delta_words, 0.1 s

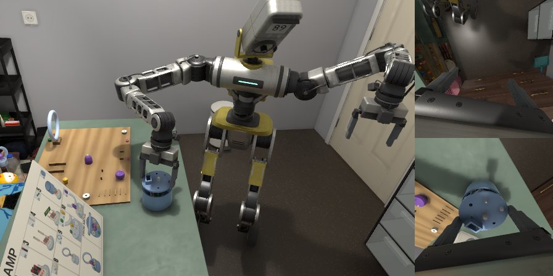R -109 695 758, -7 98 -19, 95 0 -32, 102. L 537 466 753, 0 100 0, 98 0 -22, 110. Base. Camera 798, 5 56 83, 100 -9 0

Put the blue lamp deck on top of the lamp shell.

R left 1 down 2 away 1 close 10 B500500500
